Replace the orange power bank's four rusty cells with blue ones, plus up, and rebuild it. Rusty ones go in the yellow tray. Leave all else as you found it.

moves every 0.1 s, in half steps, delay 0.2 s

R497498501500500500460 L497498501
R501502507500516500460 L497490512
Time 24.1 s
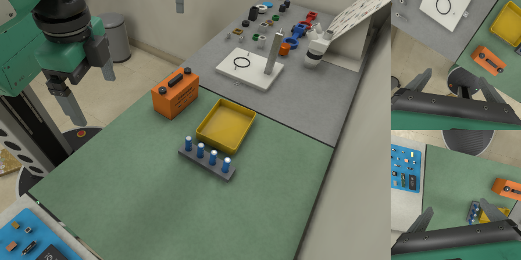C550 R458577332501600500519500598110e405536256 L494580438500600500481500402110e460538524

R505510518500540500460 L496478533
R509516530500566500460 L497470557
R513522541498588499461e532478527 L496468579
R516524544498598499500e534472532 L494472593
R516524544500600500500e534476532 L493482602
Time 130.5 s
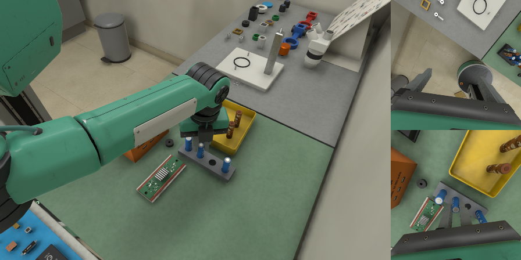C550 R509631343500600500599500514017e441560281 L493572481500600500481500402110e435548548

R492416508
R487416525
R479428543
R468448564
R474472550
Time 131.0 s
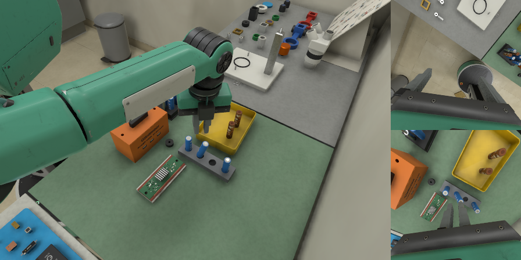C550 R507612346501600500599500514007e440550281 L493572481500600500481500402110e435548549

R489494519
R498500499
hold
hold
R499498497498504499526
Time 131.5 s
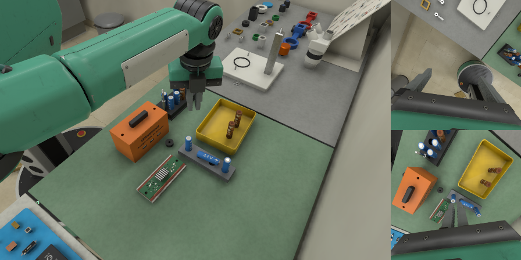C550 R503605356500600500599500514007e442546285 L493572481500600500481500402110e436548548

R507502490494526499500
R516508479489552500500
R520512469484570502500
R523512466481580505500
R523512466479586508500
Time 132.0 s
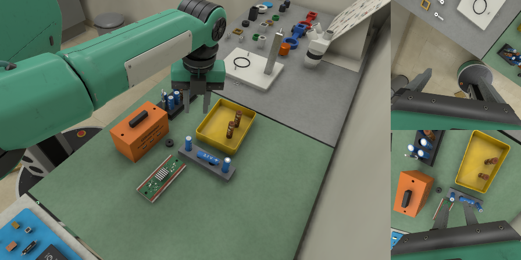C550 R505606354500600495600500494033e442546287 L493572481500600500481500402110e435548548

R523512466480588511500
R521512468484586513500e524508541
R520512469487584514500
R521512472488584517500
R519514476492586518500
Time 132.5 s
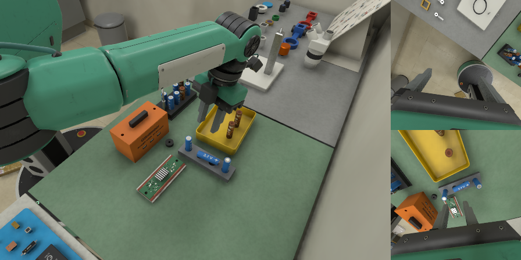C550 R512610345481597485564500423033e448546296 L493572481500600500481500402110e435548548

R520516478496586518500
R520520480498582519500
R515522485500568515500
R509526489502552512500
R503534493503540508500
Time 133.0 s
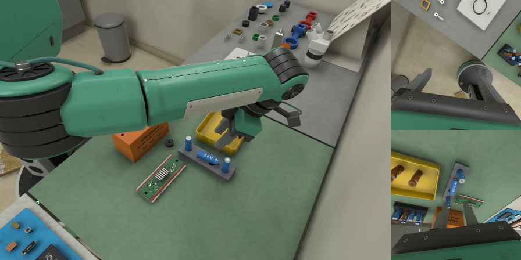C550 R518615338458591506487500401033e453555304 L493572481500600500481500402110e435548548

R497542497502530505500
R491544500501518503500
R488542503
R492524503
hold
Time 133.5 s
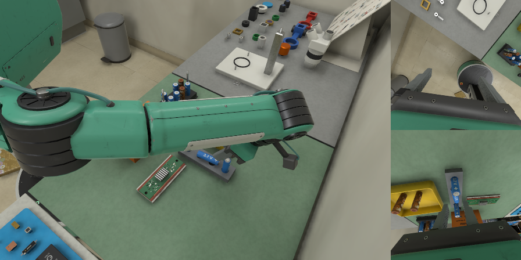C550 R520625337456587523453500412033e453564302 L493572481500600500481500402110e435548549

hold
hold
R488514502
R480530506
R477532508
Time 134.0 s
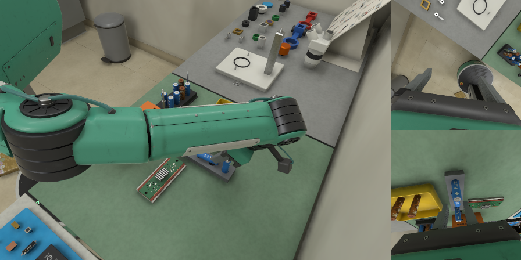C550 R519628338456587523453500412033e453565302 L493572481500600500481500402110e435548549

R482526507
R484524506
R485522504
R488512502502500501500
hold
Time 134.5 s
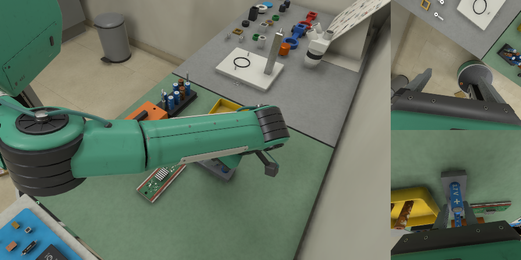C550 R514637340456587523454500411033e452568298 L493572481500600500481500402110e435548549

hold
R498498499500500500475
hold
R498498499
hold
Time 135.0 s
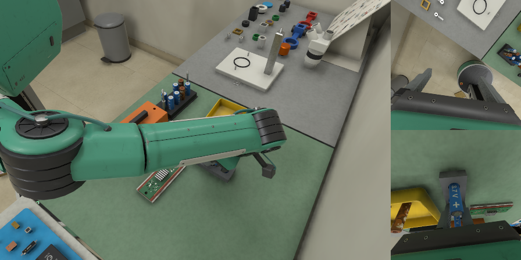C550 R514638340456587523453500411017e451569297 L493572481500600500481500402110e435548549

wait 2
R498476499e502484505
R498452499
R496436498499500497500
R496436494498498495500
R498446484493496486500
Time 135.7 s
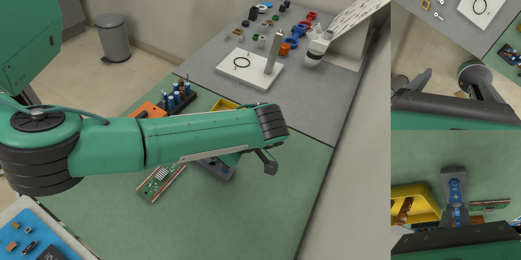C550 R514633340456587523453500412017e451566297 L493572481500600500481500402110e435548549

R499464473487494475500
R501482463484490462500
R501496457481488454500
R500506454479486452500
R502508455481486453500
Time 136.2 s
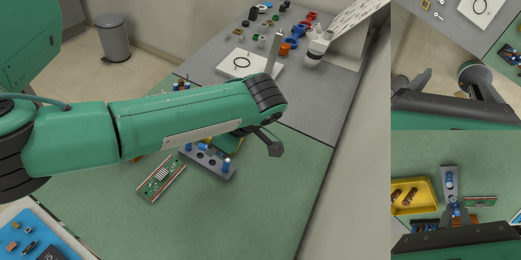C550 R514622335473595513458500409017e445554288 L493572481500600500481500402110e435548549

R504508456482488451500
R503504458485488450500
R503504458485486450500e452486455
R503502458487486451500
R502500460487488449500
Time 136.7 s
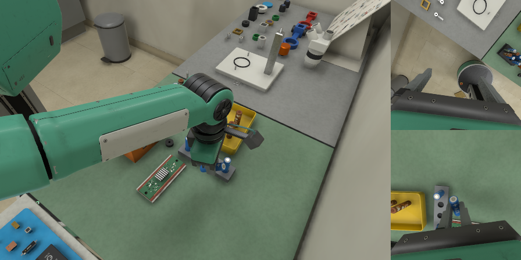C550 R515624323519598494470500405017e431547272 L493572481500600500481500402110e435548549

R502502460489488450500
R501500461490486448500
R501500461490486448500
R503504464492488448500
R500508470494488454500
